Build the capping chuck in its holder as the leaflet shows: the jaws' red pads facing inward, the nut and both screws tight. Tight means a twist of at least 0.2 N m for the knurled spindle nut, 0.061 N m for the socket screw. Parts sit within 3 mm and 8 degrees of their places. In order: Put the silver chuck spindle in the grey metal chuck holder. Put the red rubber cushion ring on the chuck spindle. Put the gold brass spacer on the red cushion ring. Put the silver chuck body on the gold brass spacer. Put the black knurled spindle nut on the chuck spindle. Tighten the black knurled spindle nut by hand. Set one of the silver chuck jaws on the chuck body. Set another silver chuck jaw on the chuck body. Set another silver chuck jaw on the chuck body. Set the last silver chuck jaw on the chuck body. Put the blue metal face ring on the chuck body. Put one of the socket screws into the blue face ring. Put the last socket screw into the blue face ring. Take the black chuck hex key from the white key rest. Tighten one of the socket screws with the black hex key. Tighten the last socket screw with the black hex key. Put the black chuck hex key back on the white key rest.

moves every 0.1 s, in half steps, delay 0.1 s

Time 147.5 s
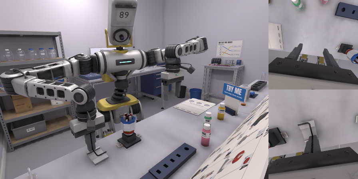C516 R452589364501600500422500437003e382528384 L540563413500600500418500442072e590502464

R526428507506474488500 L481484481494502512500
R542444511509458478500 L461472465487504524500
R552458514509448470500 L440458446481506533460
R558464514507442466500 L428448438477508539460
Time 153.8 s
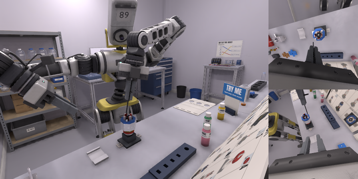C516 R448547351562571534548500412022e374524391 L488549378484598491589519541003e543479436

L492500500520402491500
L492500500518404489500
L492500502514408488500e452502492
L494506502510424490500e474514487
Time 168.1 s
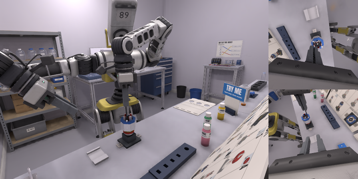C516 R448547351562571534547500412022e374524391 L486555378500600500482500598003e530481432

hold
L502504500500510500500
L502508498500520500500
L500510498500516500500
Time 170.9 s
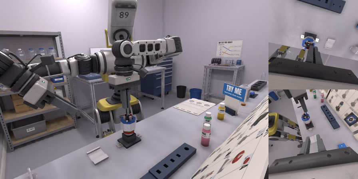C516 R448547352562571534547500412022e374524391 L486557378500600500411500455003e541504425

L500502500500618500500
L500502500500618500500
L502502500500610498500
L500502500500568500500
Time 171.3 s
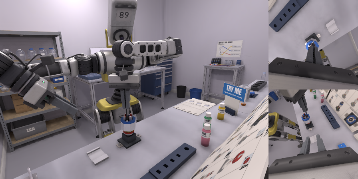C516 R448547352562571534547500412022e374524391 L486557378500600500408500539003e541505424

L500502500500524500500
hold
hold
L500494498500492500500
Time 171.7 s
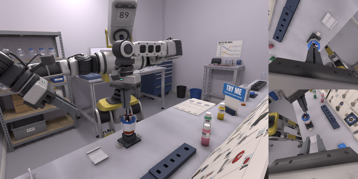C516 R448547352562571534547500412022e374524391 L486557378500600500413500549003e542506424

L500488498500478500500
L500486500500446500500
L500490502500416500500
L500496500500396500500
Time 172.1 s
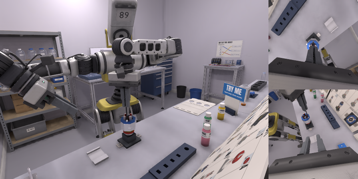C516 R448547352562571534547500412022e374524391 L486555378500600500401500513003e541504425

L500500498500386500500
L498500500500382500500
L498500500500380500500
L500500500500380500500e496482504
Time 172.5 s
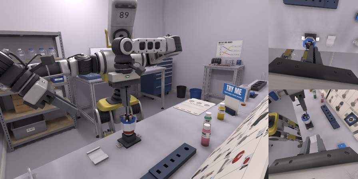C516 R448547352562571534547500412022e374524391 L486555378500600500426500432003e540501425

L500500500500382500500
L500500500500382500500
L500498500500382500500
L500500500500380500500
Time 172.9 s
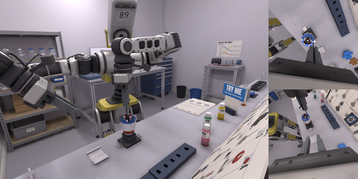C516 R448547351562571534548500412022e374524391 L486555378500600500506500400003e539498426

L500500500500380500500e494478508
L500500500500382500500
L500498500500382500500
L500500500500380500500
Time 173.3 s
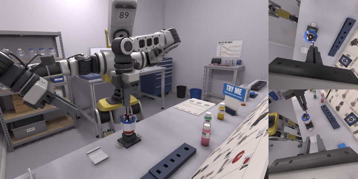C516 R448547352562571534547500412022e374524391 L486555378500600500575500433003e538494427

L500500500500380500500
L500500500500382500500
L500498500500382500500
L500500500500380500500e486474510
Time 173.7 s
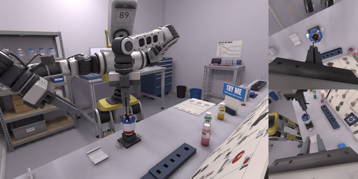C516 R448547351562571534547500412022e374524391 L486555378500600500599500516003e537491428

L502500500500380500500
L500500500500382500500
L500500500500382500500
L500500500500380500500
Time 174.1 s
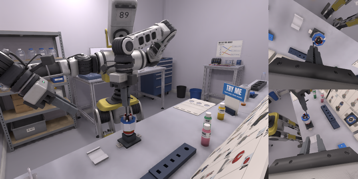C516 R448547351562571534548500412022e374524391 L486555378500600500539500592003e533484431

L500500500500388500500
L500500500502428500500
L500500500502470500500
L500500500500492500500
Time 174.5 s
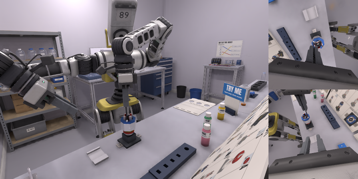C516 R448547351562571534548500412022e374524391 L486555378500600500485500599003e530482432

hold
hold
L500498500500500500500
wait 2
L502506502
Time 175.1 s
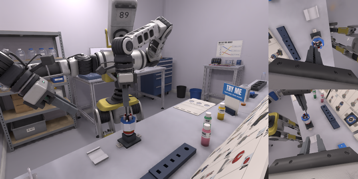C516 R448547351562571534547500412022e374524391 L486555378500600500484500599003e530481432

L502510502500502500500
L500510500
L498508500
L498506500
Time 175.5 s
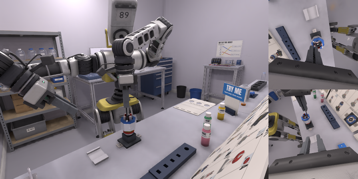C516 R448547351562571534547500412022e374524391 L486556378500600500484500599003e530482432

L500506500500508500500
L500504500500546500500
L500502500500588500500
L500502500500606500500e516516493
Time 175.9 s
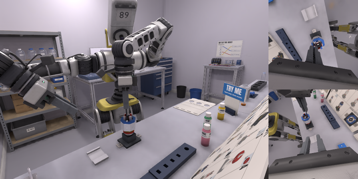C516 R448547352562571534547500412022e374524391 L486557378500600500508500600003e532484431

L500502500500610500500
L500502500500610500500
L500502500500610500500
L500502500500610500500
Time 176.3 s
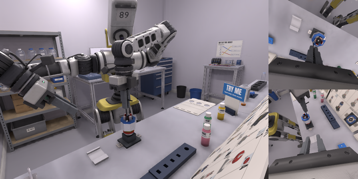C516 R448547352562571534547500412022e374524391 L486557378500600500572500570003e534487430

L500502500500610500500
L500502500500610500500
L500502500500610500500
L500502500500610500500
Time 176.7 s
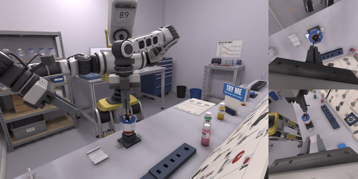C516 R448547352562571534547500412022e374524391 L486558378500600500599500484003e538493427

L500502500500610500500
L500502500502610500500
L500502500502610500500e502514496
L500502500500610500500
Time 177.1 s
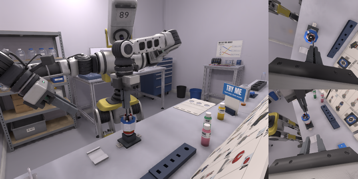C516 R448547352562571534547500412022e374524391 L486558378500600500564500423003e539496426

L498502502500610500500
L500502502500610500500
L500502500500610500500
L500502500500610500500
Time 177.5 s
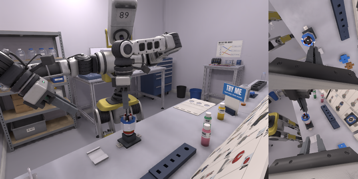C516 R448547352562571534547500412022e374524391 L486558378500600500477500403003e540500425

L500502500500610500500
L500502500500610500500
L500502500500610500500
L500502500500610500500
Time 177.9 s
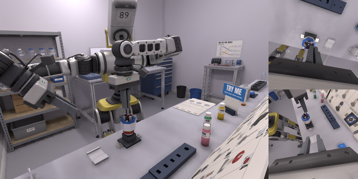C516 R448547352562571534547500412022e374524391 L486558378500600500418500443003e541503425

L500502500500610500500
L500502500500610500500
L500502500500602500500
L500502500500564500500
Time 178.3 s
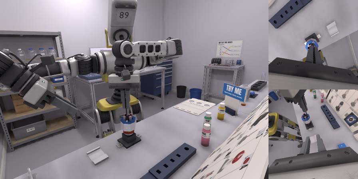C516 R448547352562571534547500412022e374524391 L486558378500600500405500530003e542506424

L500502500500524500500
hold
hold
L500494500500490500500
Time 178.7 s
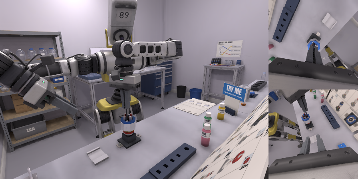C516 R448547352562571534547500412022e374524391 L486558378500600499413500548003e542506424

L500488500500476500500e496484502
L498486500500446500500
L500490500500416500500
L500496500500396500500
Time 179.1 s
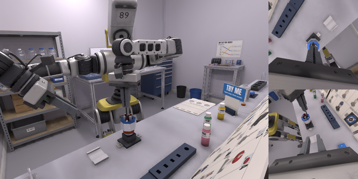C516 R448547352562571534547500412022e374524391 L486556378500600500402500521003e541503425

L500500498500386500500
L498500500500382500500
L500500500500382500500
L500500500500382500500
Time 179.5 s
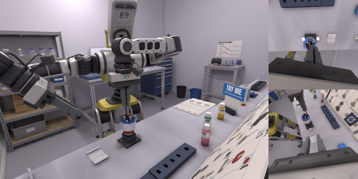C516 R448547351562571534547500412022e374524391 L486555378500600500420500440003e540501425

L500500500500380502500e496480504
L500500500500380502500
L502498500500382500500
L500500500500382500500
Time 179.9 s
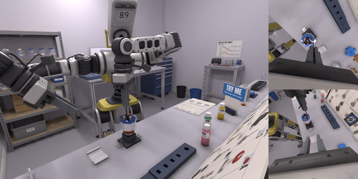C516 R448547352562571534548500412022e374524391 L486555378500600500496500400003e540497426

L500500500500380500500
L500500500500380500500
L500500500500382500500
L500500500500382500500e490476508
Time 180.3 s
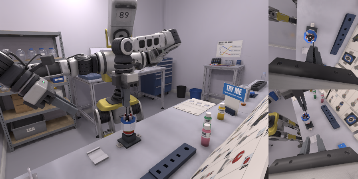C516 R448547352562571534548500412022e374524391 L486555378500600500568500426003e539495427

L500500500500380500500
L500498500500380500500
L500500500500382500500
L500500500500382500500
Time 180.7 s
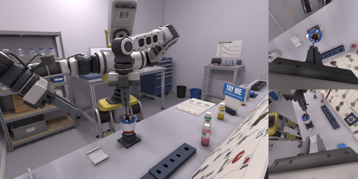C516 R448547351562571534547500412022e374524391 L486555378500600500599500517003e536489429

L500500500500380500500
L500498500500380500500
L500498500500382500500e480472513
L500500502500382500500
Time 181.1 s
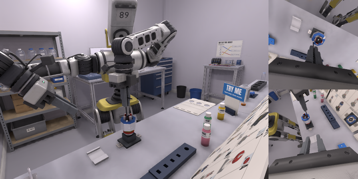C516 R448547351562571534547500412022e374524391 L486555378500600500548500588003e532484431

L500500502500388500500
L500500500500426502500
L500500498500470500500
L500500500500492500500
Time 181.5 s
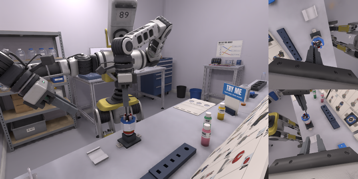C516 R448547352562571534547500412022e374524391 L486555378500600500484500599003e529481433

L500500500
hold
hold
L502504500
L502508502500502500500
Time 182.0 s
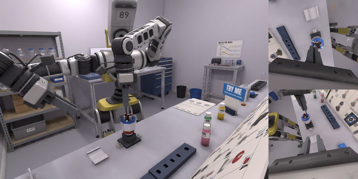C516 R448547351562571534547500412022e374524391 L486555378500600500483500599003e529481433

L500510502
L498508500
L498506500
L500506500500508500500e508512494
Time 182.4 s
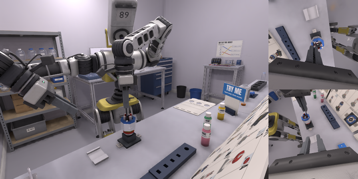C516 R448547351562571534547500412022e374524391 L486557378500600499484500599003e529481432

L500504500500546500500e520522489
L500502500500586500500
L500502500500606500500
L500502500500610500500
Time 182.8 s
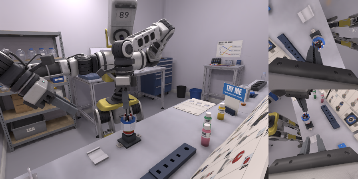C516 R448547351562571534547500412022e374524391 L486558378500600499517501599003e532485431

L500502500502610500500
L500502500502610500500
L500502500500610500500
L500502500500610500500
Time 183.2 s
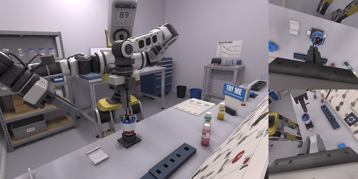C516 R448547351562571534547500412022e374524391 L486558378500600500589500546003e537491428

L500502500500610500500
L500502500500610500500
L500502500500610500500
L500502502502610500500
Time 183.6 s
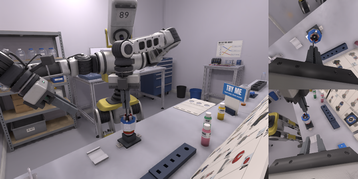C516 R448547352562571534547500412022e374524391 L486558378500600500594500466003e539495427

L498502502502610500500
L500502500500610500500
L500502500500612500500
L500502500500612500500e502508498
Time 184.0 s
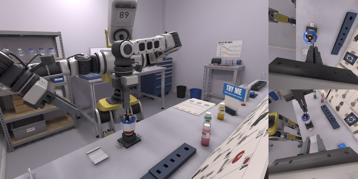C516 R448547352562571534547500412022e374524391 L486558378500600500538500408003e540499426

L500502500500610500500
L500502502500610500500
L500502502500610500500
L500502500500610500500
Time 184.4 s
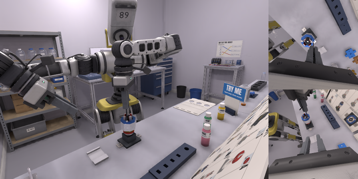C516 R448547352562571534547500412022e374524391 L486558378500600499458500409003e541502425

L500502500502610500500
L500502500500608500500
L500502500500598500500
L500502500500584498500
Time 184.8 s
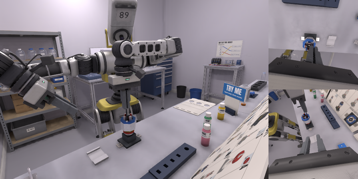C516 R448547351562571534547500412022e374524391 L486558378500600499405499468003e542505425

L500502500500570498500
L500502500500558500500
L500502500500544500500
L500502500500530500500
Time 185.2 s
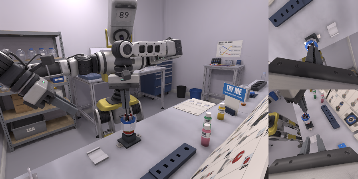C516 R448547352562571534548500412022e374524391 L486558378500600500401500516003e541506424

L500502500500518500500
L500502500500510500500
hold
hold
